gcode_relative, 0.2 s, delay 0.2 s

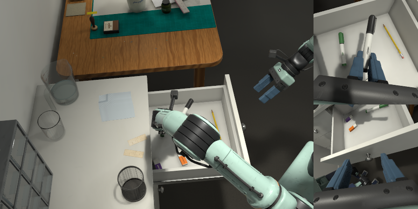R 263 -240 193, 35 66 -67, 67 -67 -31, 66. L 448 12 141, 18 -57 -80, -97 -25 -4, 16. Camera -64 596 1272, 44 -41 -80, -75 -66 -7

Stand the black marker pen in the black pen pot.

T2 G91 G1 X-8.0 Y17.4 Z32.6 A4.8 B-8.3 C-4.9 S0.0
